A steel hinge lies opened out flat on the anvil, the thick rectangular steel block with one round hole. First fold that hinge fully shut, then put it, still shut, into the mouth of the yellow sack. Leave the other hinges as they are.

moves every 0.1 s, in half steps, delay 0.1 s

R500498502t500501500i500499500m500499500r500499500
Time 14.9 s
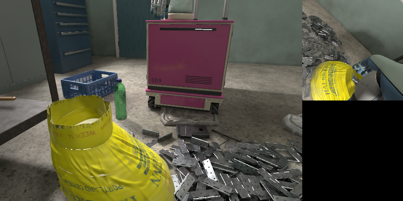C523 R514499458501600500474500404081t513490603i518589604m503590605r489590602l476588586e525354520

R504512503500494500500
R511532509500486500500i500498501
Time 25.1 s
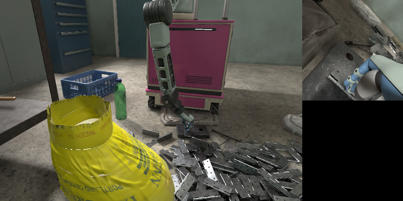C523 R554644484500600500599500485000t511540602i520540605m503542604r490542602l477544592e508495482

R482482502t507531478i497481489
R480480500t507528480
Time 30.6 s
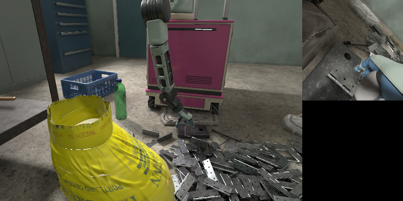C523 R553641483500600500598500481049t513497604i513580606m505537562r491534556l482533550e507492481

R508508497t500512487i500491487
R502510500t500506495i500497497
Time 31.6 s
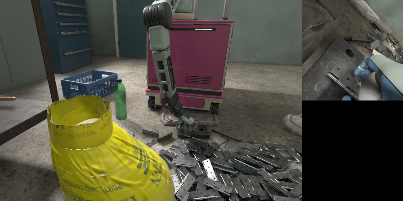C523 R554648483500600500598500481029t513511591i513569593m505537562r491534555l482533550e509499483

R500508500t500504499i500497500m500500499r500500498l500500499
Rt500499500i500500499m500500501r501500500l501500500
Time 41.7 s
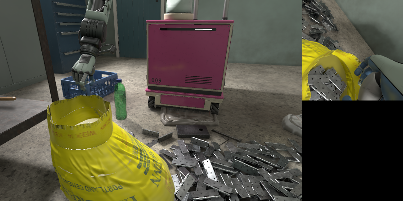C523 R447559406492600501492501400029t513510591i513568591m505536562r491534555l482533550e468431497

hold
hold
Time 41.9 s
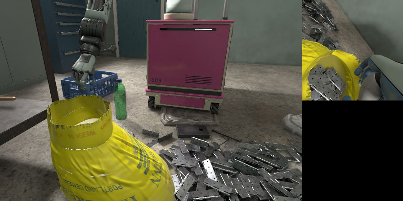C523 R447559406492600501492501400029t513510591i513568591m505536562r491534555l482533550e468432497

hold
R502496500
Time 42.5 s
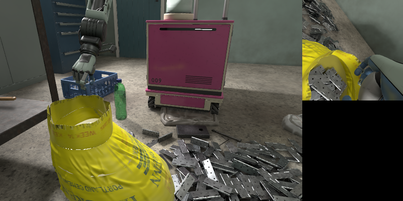C523 R447559406492600502492501400029t513510591i513568591m505536562r491534555l482533550e468432497

done
